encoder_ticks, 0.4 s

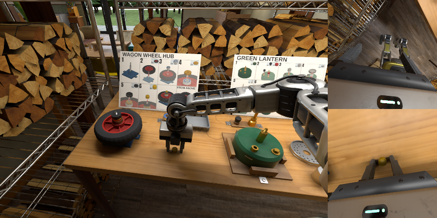R joints 78 50 -97 104 -102 76 -92, 422 -215 14, 0 0 -100, -52 -86 0, 40. L joints 1 132 31 132 -39 81 -130, 257 225 311, 0 0 -100, 0 -100 0, 110. Torso joints 407. Base. Head -24 37. Camera 119 -35 474, 73 -32 -60, -40 -91 0
2933,2615,944,3236,887,2916,997,40,2061,3551,2403,3553,1603,2971,568,110,407,0,0,2048,1776,2470

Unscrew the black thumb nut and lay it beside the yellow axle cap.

2964,2627,974,3260,920,2964,1124,40,2061,3551,2403,3553,1603,2971,568,110,407,0,0,2048,1777,2470
